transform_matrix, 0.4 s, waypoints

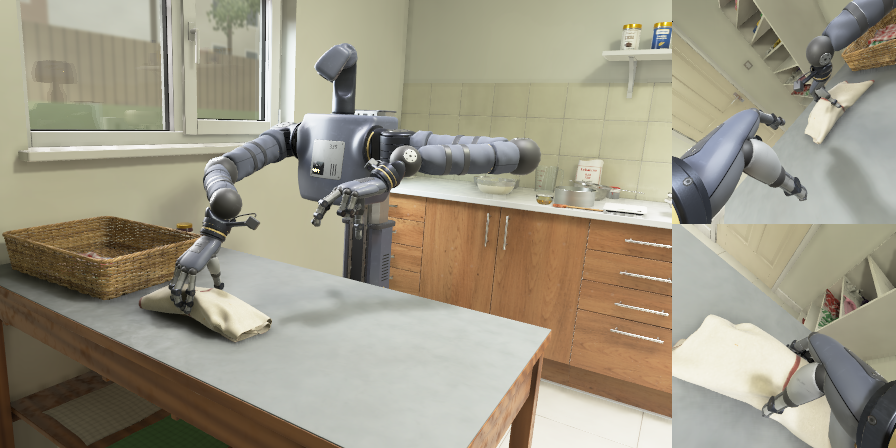R 645 100 52, -11 -1 -99, 99 8 -11, 85, tips 16 -5 125, 21 96 127, 4 95 125, -12 94 122, -27 94 107. L 433 310 222, 32 -12 -94, -88 33 -34, 96, tips 15 12 123, 24 -104 125, 6 -106 125, -10 -40 66, -22 -39 60. Base. Camera 1299 1011 463, -76 -62 -21, -64 77 4
right matrix: -0.082 0.991 -0.106 0.645 0.997 0.082 -0.011 0.100 -0.002 -0.107 -0.994 0.052; gripper: 0.085; thumb: 0.016 -0.005 0.125; index: 0.021 0.096 0.127; middle: 0.004 0.095 0.125; ring: -0.012 0.094 0.122; little: -0.027 0.094 0.107
left matrix: -0.347 -0.881 0.322 0.433 -0.938 0.327 -0.116 0.310 -0.003 -0.342 -0.940 0.222; gripper: 0.096; thumb: 0.015 0.012 0.123; index: 0.024 -0.104 0.125; middle: 0.006 -0.106 0.125; ring: -0.010 -0.040 0.066; little: -0.022 -0.039 0.060
base: 0.000 0.000 0.000

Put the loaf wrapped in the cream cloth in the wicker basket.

right matrix: -0.082 0.991 -0.106 0.645 0.997 0.081 -0.012 0.101 -0.003 -0.107 -0.994 0.054; gripper: 0.069; thumb: 0.015 0.007 0.128; index: 0.020 0.095 0.128; middle: 0.004 0.088 0.125; ring: -0.012 0.091 0.122; little: -0.027 0.094 0.108
left thumb: 0.014 0.012 0.123; index: 0.024 -0.106 0.125; middle: 0.006 -0.107 0.125; little: -0.021 -0.040 0.059
